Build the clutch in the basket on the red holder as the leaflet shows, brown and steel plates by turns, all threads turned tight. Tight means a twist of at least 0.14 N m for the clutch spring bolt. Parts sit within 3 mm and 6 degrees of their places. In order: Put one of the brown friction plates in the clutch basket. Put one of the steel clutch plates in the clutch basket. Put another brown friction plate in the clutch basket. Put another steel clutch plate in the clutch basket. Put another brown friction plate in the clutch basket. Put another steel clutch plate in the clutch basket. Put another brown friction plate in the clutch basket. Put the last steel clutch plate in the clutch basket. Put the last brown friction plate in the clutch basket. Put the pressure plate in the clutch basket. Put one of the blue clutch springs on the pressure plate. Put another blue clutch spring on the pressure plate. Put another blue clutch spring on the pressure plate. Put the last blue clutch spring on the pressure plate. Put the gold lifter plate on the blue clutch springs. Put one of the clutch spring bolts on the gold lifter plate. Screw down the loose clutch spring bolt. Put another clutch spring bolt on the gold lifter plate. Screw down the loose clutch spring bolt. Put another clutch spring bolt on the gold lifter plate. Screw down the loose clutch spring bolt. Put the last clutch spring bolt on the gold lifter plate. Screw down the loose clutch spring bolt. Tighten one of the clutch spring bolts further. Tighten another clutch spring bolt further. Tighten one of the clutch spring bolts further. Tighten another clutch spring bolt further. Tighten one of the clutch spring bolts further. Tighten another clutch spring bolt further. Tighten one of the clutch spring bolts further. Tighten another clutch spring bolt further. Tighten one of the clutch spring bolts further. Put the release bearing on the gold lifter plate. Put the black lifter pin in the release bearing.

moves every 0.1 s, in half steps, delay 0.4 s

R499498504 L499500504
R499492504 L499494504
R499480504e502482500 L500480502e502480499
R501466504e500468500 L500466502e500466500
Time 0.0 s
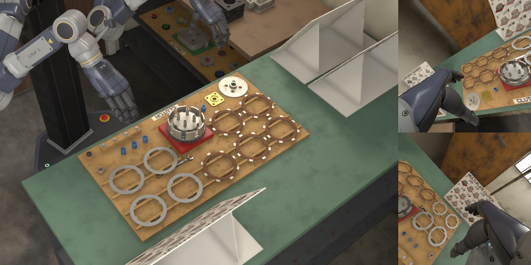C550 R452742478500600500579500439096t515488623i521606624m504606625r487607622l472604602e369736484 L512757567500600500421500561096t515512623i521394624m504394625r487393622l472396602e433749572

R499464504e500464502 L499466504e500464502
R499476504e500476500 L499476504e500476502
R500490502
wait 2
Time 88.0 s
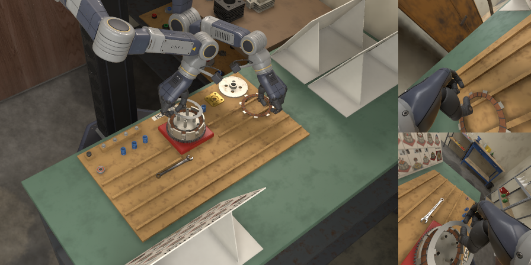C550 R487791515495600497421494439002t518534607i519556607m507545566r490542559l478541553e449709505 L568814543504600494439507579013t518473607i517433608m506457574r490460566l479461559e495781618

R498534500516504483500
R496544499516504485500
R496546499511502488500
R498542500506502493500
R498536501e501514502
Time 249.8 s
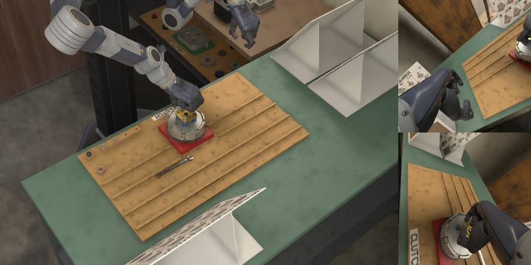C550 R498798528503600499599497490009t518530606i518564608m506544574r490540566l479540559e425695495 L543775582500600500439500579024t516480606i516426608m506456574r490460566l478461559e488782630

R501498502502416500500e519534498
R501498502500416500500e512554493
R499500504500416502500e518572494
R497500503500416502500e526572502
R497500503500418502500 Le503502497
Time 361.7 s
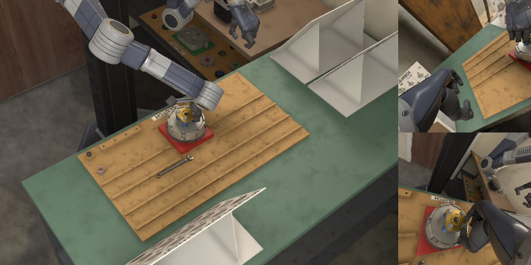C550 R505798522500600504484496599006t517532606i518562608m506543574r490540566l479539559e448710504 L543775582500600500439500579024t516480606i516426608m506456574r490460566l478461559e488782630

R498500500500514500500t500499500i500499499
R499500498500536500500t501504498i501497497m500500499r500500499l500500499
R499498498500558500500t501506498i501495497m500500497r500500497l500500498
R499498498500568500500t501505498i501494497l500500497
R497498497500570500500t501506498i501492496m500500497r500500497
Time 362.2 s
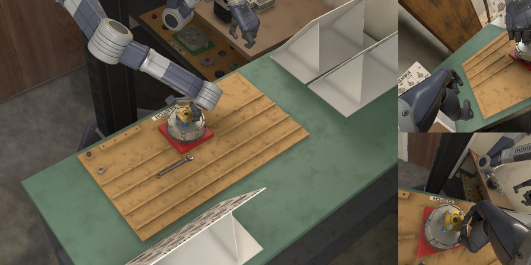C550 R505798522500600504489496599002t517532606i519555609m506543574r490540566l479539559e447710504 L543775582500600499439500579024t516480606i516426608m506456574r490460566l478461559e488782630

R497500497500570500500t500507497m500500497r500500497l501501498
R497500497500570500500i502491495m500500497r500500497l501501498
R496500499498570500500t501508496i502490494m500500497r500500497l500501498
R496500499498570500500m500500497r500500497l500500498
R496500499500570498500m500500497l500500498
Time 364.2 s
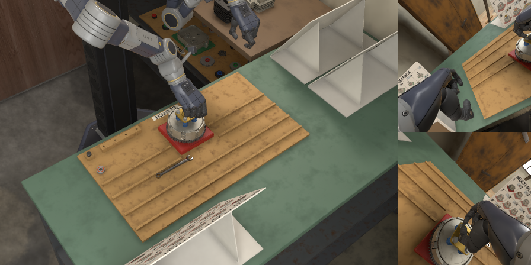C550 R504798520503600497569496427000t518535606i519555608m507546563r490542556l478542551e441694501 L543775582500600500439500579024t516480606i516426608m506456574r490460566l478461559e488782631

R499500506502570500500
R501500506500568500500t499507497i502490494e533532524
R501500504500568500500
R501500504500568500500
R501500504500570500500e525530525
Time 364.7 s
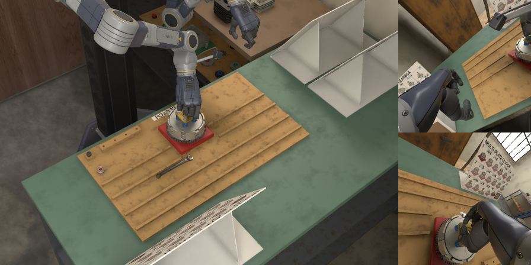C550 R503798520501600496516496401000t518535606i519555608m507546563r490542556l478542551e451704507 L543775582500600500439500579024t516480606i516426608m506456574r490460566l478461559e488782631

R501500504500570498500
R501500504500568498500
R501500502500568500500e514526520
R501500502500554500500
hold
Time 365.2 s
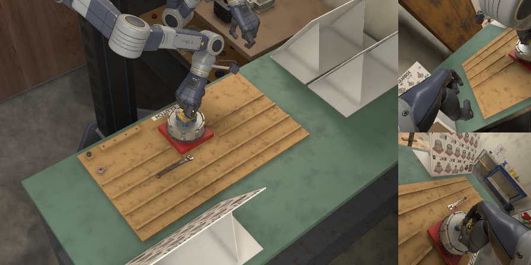C550 R503798521498600497446496416000t517535606i519555609m507545563r490542556l478542551e459713513 L543775582500600500439500579024t516480606i516426608m506456574r490460566l478461559e488782630

R500500500500506498500
hold
hold
R500500500500498500500t500504498i501495497
R502500500500496500500t499500500i500499500
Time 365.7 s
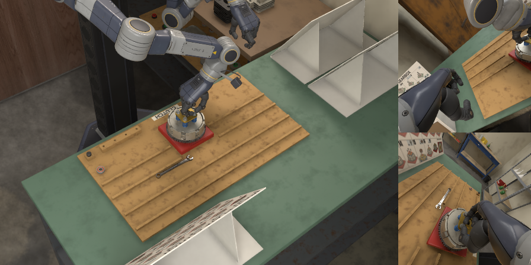C550 R503798522496600498415496447000t517535606i519555609m507545563r490542556l478542551e462718517 L543775582500600500439500579024t516480606i516426608m506456574r490460566l478461559e488782630

R502500500500488500500t500498500i500502500
R500500500500476500500t500496501i500503500
R500500500500452500500t501495500i500504499e494478490
R500498500500428498500t500495500i499508499m500499503r500499502l500499501
R498498501500418498500t500499500i499506500m500499506r501497503l501497503
R496498499500416500500i499503500m500500506r500499506l500499504e479462476
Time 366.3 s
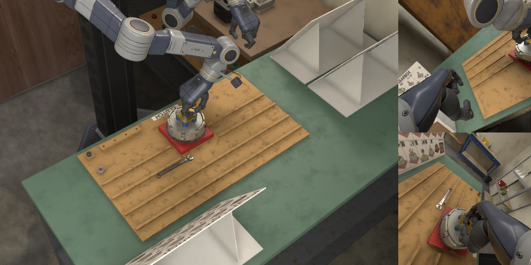C550 R503798522497600498417496444001t517535606i518556609m507546563r490542556l478542551e461718516 L543775582500600500439500579024t516480606i516426608m506456574r490460566l478461559e488782630

R496498499498416500500m500500506r500499504l500499503 Le501500496
R498500500500416500500m500499505l501499505
R498500500500416500500m500499504r500500502
R496500499500416500500r500500502l501500504
R498498500500418498500r500500502l500500502e439480463
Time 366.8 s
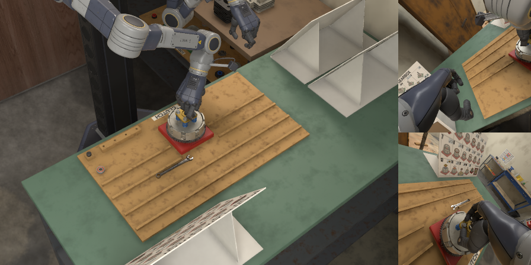C550 R504798521499600497468497405009t517530607i518564608m507545568r490540560l478540554e457710511 L543775582500600499439500579024t516480606i516426608m506456574r490460566l478461559e488783630

R498498500500418498500r500500502e422492457
R498500500500416500500r500500502e417494460
R498500500500416500500e414500465
R500498500500416498500
R502498499502418499500
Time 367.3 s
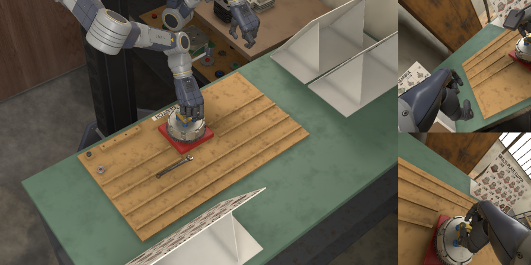C550 R504798521501600497547497412008t517530607i518564608m507544574r490540564l479539559e445702503 L543775582500600499439500579024t516480606i516426608m506456574r490460566l478461559e488782630

R502498499502418499500e492442506
R502498499500416498500
R504498499500416498500
R504496499502418499500e542472522
R504496499502418499500e530502511
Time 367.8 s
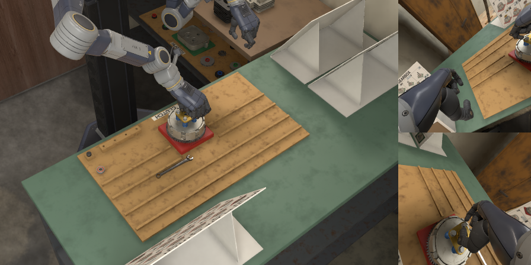C550 R504798521502600499596497473008t517531607i518564608m507544574r490540566l479539560e427697495 L543775582500600500439500579024t516480606i516426608m506456574r490460566l478461559e488782630

R502498500500416500500e517532498
R501500502500416500500e509556490
R500500502500416502500e512568493
R497500503500416502500e523576499
R497498503500418502500e535574508
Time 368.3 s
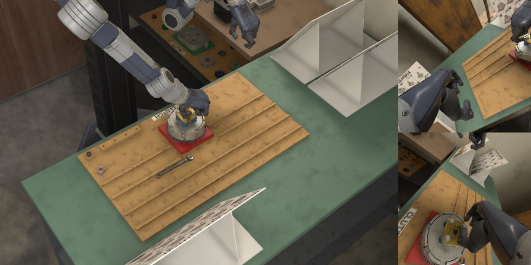C550 R504798521504600501590496544008t517530607i518564608m507544574r490540566l479539560e434688500 L543775582500600500439500579024t516480606i516426608m506456574r490460566l478461559e488782630

R499500504500418502500
R499500506500422500500
R501496506502450500500e541526526
hold
hold
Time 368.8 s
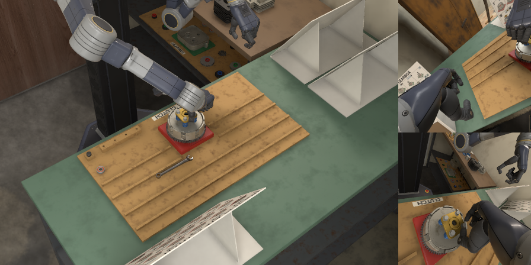C550 R505798521502600503530497595008t517530607i518564608m507544574r490540566l479539560e439705499 L543775582500600500439500579024t516480606i516426608m506456574r490460566l478461559e488782630

R498500501
Rt501504500i501495500
Rt501505500
R498500501t500504500i501494500
R498500501498502500500i501494500
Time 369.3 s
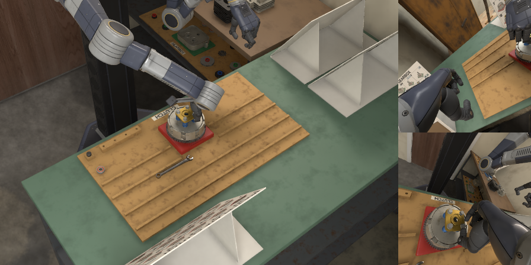C550 R505798522499600504484496599008t517530607i518564608m507544574r490540566l479539560e448711504 L543775582500600500439500579024t516480606i516426608m506456574r490460566l478461559e488782630

R498500501498504500500t500497500i501494500
R498498501500506500500i500494499
R498500500500514500500t500502498i500496497r500500499l500500499
R499500498500538500500t500504498m500500498r500500498l500501498
R499498496500560498500t500506498i501495497m500500497
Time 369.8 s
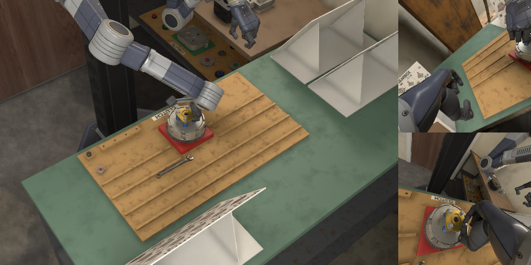C550 R505798522499600503485497599000t517535607i519557608m507544574r490540566l479539560e447711504 L543775582500600500439500579024t516480606i516426608m506456574r490460566l478461559e488782630

R499498496500568498500i501493496r500501498l501501498
R499498498500570500500t501505498m500500498r500501498l501500498
R499500498500570500500t501506497i502492495m500500498r500501498
R499500498500570500500i502491495r500500498l500500498
R497498497500570500500t501507497m500500498
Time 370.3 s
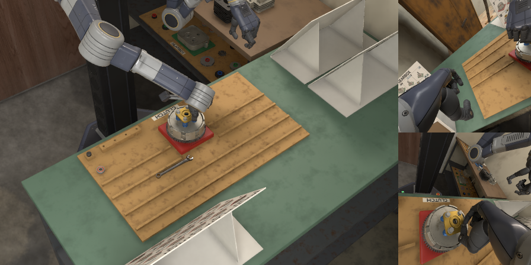C550 R505798522500600503513497599000t518534606i519555608m507544572r490540564l478540558e440709500 L543775582500600499439500579024t516480606i516426608m506456574r490460566l478461559e488782630

R496498499500570500500t501508497i502490494
R496500499500570500500t501508496r500501499
R496500501500568500500t501509496i500489493m500500499l500500499
R495500503500568500500t502510495r500501499
R498500500498568500500
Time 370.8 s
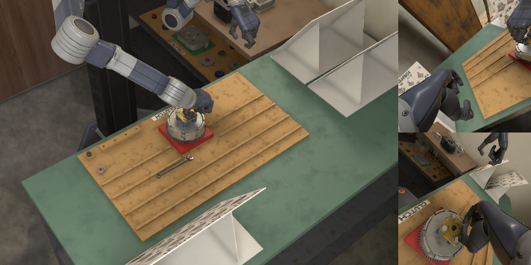C550 R505798521502600503566497575000t518535606i519555609m507544569r490541561l479540555e427701495 L543775582500600499439500579024t516480606i516426608m506456574r490460566l478461559e488782630

R497500497498564500500t503511494i503488492m500500499r500500499l500501499e552460531
R497500497498558500500t504512493i503487491e536484521
R497500497500556500500
R497500497500562500500e525512508
R496500499500568500500t503514492i503486490m500501498r500501499e512534495
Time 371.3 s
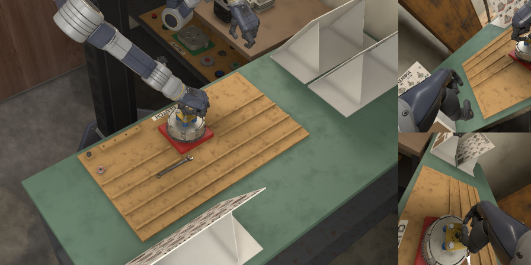C550 R505798521503600501598497518000t516535606i518555609m507544567r490542560l478540554e433686500 L543775582500600500439500579024t516480606i516426608m506456574r490460566l478461559e488782630

R494500501500568500500e503556486
R494500501500568502500t503515491i503485489r500501498l500500499e509562490
R494500501500570502500
R493500502500570500500t504516490i504483488m500500499e539538516
R493500502500570500500
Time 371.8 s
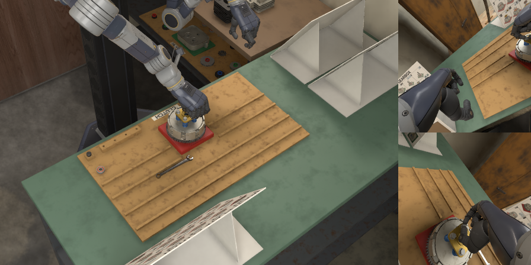C550 R505798521504600499592496461000t517535606i519555609m507544567r490542559l478541553e440688502 L543775582500600499439500579024t516480606i516426608m506456574r490460566l478461559e488782630

R493500502500570500500t505517490i504482487l501501499e540534522
R493500502500570500500
R493500504500570500500t504518489m500500499r499500499e536534523
R495500505500570500500
R495502505500570500500e533530526
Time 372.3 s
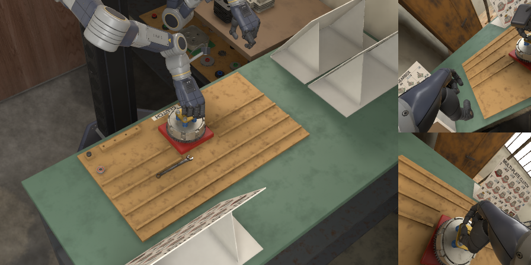C550 R504798521502600497548497413000t516535606i519555609m507545564r490543557l478541552e447700504 L543775582500600500439500579024t516480606i516426608m506456574r490460566l478461559e488782630

R495502505500570500500
R494502507500570500500
R492502506500570498500
R492502508500570498500t508518488l500500499e518528521
R492502508500570500500
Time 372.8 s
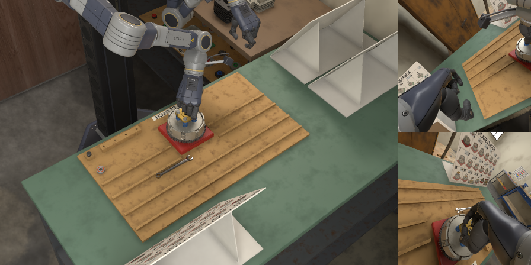C550 R504798521499600497478497403000t514535607i519555609m507545563r490543557l479542551e456709510 L543775582500600500439500579024t516480606i516426608m506456574r490460566l478461559e488782630

R491500510500556500500
R493500511500528500500t504519488
R493500513
hold
hold
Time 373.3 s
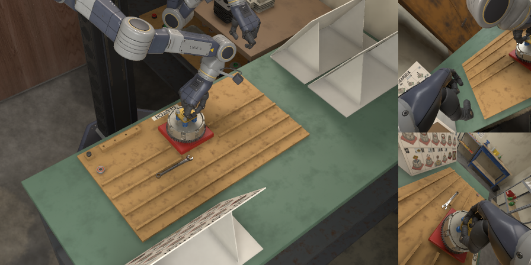C550 R504798520497600498422496437000t516534607i519554609m507545563r490543556l478542551e461717516 L543775582500600500439500579024t516480606i516426608m506456574r490460566l478461559e488782631

Rt505517490i503488490l500500501
R491498512t504510494i501496495m499500503r500498502l501498502
R491494512500496498500t503500499i499507499m500497506r500498507l501499504
R491490512500490498500t503496500i498512501m500499510r500498508l501498505
R487484509498456500500t502495500i498512502e489474485
R490486498497418497500i499506501r500501503e481458475
R493494496500402498500r500500502l500500502e471456468
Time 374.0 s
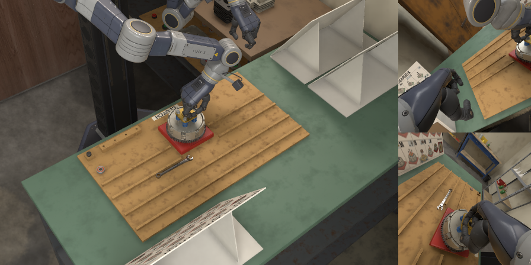C550 R504798520497600498415496448000t514535607i519552607m507545564r490542557l478541552e461719517 L543775582500600500439500579024t516480606i516426608m506456574r490460566l478461559e488782631

R493500496500400500500m500500501e467454467
R490500498500398500500l500500502e459454465
R487498501500398500500e453452466
R487498503500400498500e444450466
R487500503500400498500l501500501e425470459
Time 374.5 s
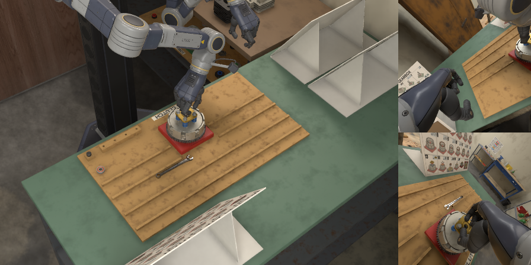C550 R502796522498600497453497412009t517530606i518564608m507544574r490541565l479539557e457711511 L543775582500600499439500579024t516480606i516426608m506456574r490460566l478461559e488782630

R489498502500398500500e401492451
R491498502500398500500e391494455
R491498502500400498500e393490466
R491498502500400498500e420466483
R492498500500398498500e466442504
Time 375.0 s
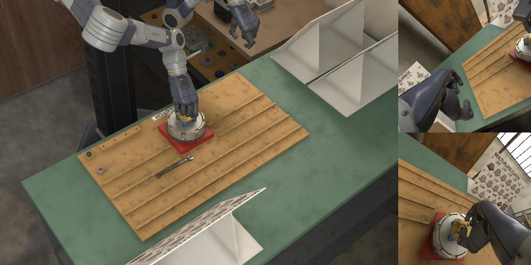C550 R499796521501600497547497412009t517530606i518564608m507543574r490540566l478539559e443699501 L543775582500600499439500579024t516480606i516426608m506456574r490460566l478461559e488782630

R494498501502398499500
R494498501502400499500
R496496501502400499500e534478514
R495496503502400499500e522514501
R491498504502398500500e511550488
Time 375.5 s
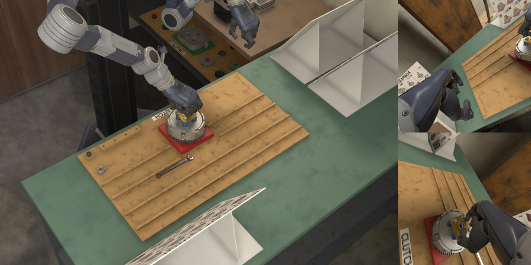C550 R497796522503600498600497491009t517530606i518564608m507543574r490540566l479539560e422691495 L543775582500600500439500579024t516480606i516426608m506456574r490460566l478461559e488782630

R489500502500398500500e512570486
R490500500500400500500e518580492
R491500502500400502500e540572504 Le503502497
R493500502500408502500
R497504503500444500500
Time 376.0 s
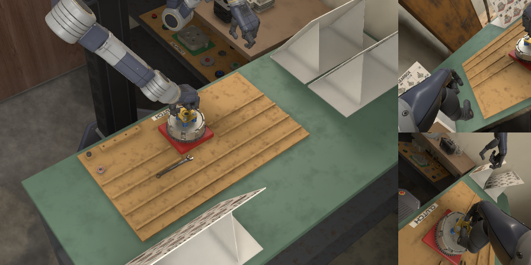C550 R494796524503600503563496578009t517530606i518564608m507543574r490540566l479539560e427690497 L543775582500600500439500579024t516480606i516426608m506456574r490460566l478461559e488782630

R501508504500482500500
R501508502
R502508500500500500500
hold
hold
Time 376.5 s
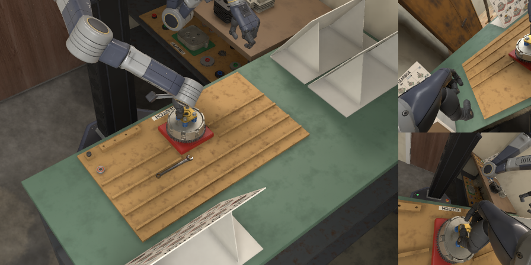C550 R491797523500600503486497599009t517530606i518564608m507543574r490540566l479539560e436704498 L543775582500600500439500579024t516480606i516426608m506456574r490460566l478461559e488782630

R500498502
hold
Rt500504500i500496500
Rt500505500i500495500
R500500502500502500500i501495500
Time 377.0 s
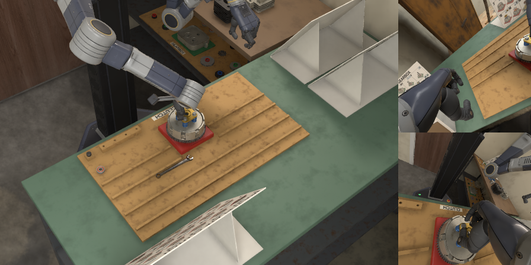C550 R492798523499600504484496599009t517530606i518564608m507543574r490540566l479539560e437705498 L543775582500600500439500579024t516480606i516426608m506456574r490460566l478461559e488782630

Ri501495500
R498500501500502500500t500501500i501495500
R498500501500508500500t500496500i500495500
R498498501500516500500t500498500i500499500
R499498498498536500500t501503498i501497497m500500499r500500499l500500499
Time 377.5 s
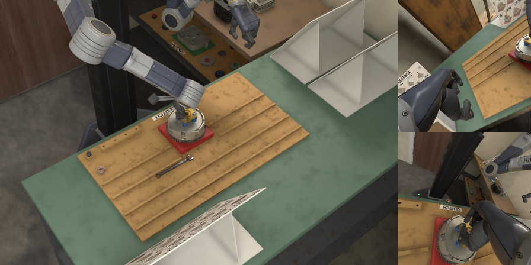C550 R492798524499600504485496599002t517534606i518559608m507543574r490540566l479539560e437705498 L543775582500600500439500579024t516480606i516426608m506456574r490460566l478461559e488782630

R499500498500558500500t501505498i501496497m500500498r500501498l500500498
R499500498500568500500t501505498i501495497m500500497r500500497l500500498
R497500497500570500500t501505498i501494497m500500497r500500497l500500498
R497500497500570498500t500506498i501493497m500500497r500500497l500501498
R496500499500570498500t500506497i501492496r500501498
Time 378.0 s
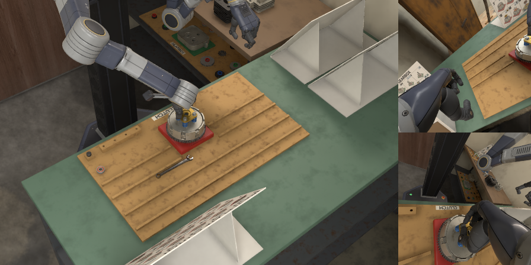C550 R492798524500600503500497600001t517534606i519556608m507543574r490540566l479539559e433704497 L543775582500600499439500579024t516480606i516426608m506456574r490460566l478461559e488782630

R496500499500570500500t500507497m500500498r500501498l500500499
R496500499500570500500i502491495l501500499
R496500499500568500500t501508496i502490494
R498500501500568500500m500500499
R498500501500570500500t501509495i502489493r500501499l500500499
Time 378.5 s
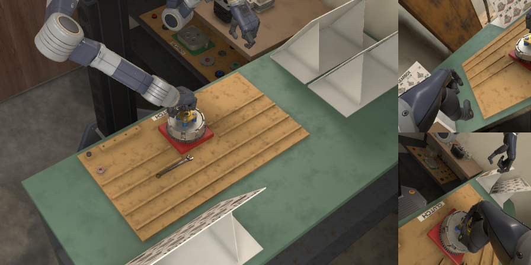C550 R492798523502600503566496575000t518535606i519556608m507544569r490541562l478540556e419699493 L543775582500600500439500579024t516480606i516426608m506456574r490460566l478461559e488782630

R498500501500570500500
R498500501500570500500t501511495i503488493m500500499r500500499e544478515
R498500501500570500500e532502506
R498500501500568500500t501513494i503486492m500501498r500500499l500501499e515528495
R498500501500568500500t501513493i503486491e503554488
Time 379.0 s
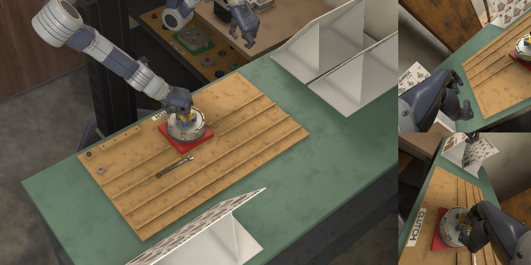C550 R492798523503600501597496525000t518535606i519556608m507544568r490541560l479540555e419689495 L543775582500600500439500579024t516480606i516426608m506456574r490460566l478461559e488782630

R496500501500568502500t502515492i503485490r500501498l500501499e495580486
R496502501500568502500t502515491m500500499e504584491
R496502501500570502500t503516491i503484489l501500499
R495502503500570500500t503516490i503483488
R497502503500570500500t503517490m500500499e548552516
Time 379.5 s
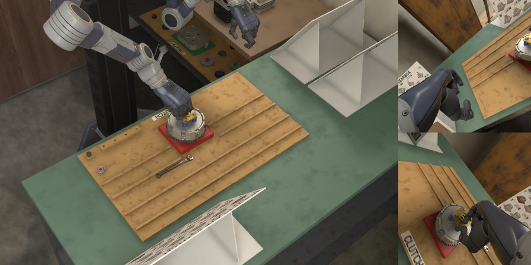C550 R491798522504600499589496454000t517535607i519555609m507545566r490542559l478541553e425692496 L543775582500600500439500579024t516480606i516426608m506456574r490460566l478461559e488782630

R497502503500570500500
R497502503500568500500t504518489i504482487r500501499l500500499e544546521
R497502503500568500500t505519488m500500499e544538523
R499502504500570500500e547526526
R501502504500570500500
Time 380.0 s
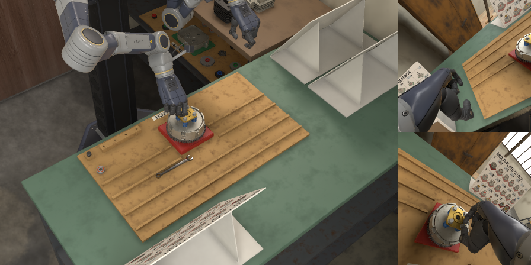C550 R491798522502600497547497412000t516535607i519556609m507544565r490542558l479541552e432710496 L543775582500600500439500579024t516480606i516426608m506456574r490460566l478461559e488782630

R503502505500568500500e531534524
R503502505500568500500
R503502503500570500500
R503502503500570500500e518524519
R504502501500570498500e527498517
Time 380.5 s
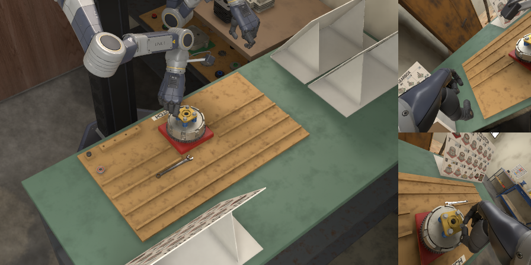C550 R490798523499600497476497403000t515535607i519555609m507545563r490543557l478541551e443720502 L543775582500600500439500579024t516480606i516426608m506456574r490460566l478461559e488782630

R502502500499566498500t507519487m500501499r499500499l500501499e528482513
R504502499499540498500
hold
R503500495500504498500
hold
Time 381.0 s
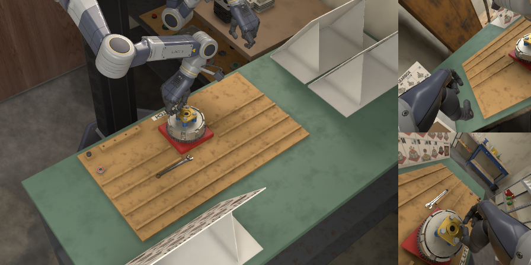C550 R490798524497600498422496437000t513536607i519555608m507545563r490543557l478541551e449726508 L543775582500600499439500579024t516480606i516426608m506456574r490460566l478461559e488782630

Rt506515491i503487491
R503500495499498498500t502505498i501495498e504486499
Rt500499500i500501500e508480500
R503496495t500498500i500502500
R503492495499492498500t500496500i499504500e504484499
